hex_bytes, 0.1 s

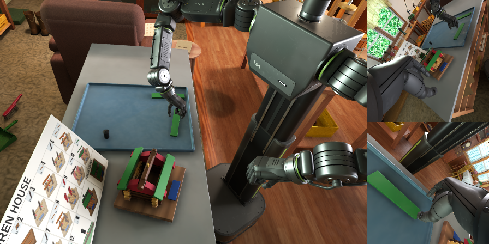R 52 765 765, -6 98 -20, 100 4 -9, 27, tips 12 12 104, 12 67 105, 6 37 62, -8 34 56, -18 33 50. L 251 535 319, -3 100 -3, 85 1 -53, 17, tips 12 -18 104, 12 -60 105, 6 -36 62, -8 -34 55, -18 -33 50. Base. Camera 861, 8 72 69, 99 -11 0

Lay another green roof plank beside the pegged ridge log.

8328068407F181680FA93800800800800800800800800800800800800800800800800800800800800800C9C800800800800800800800800800800800800800800800800800800
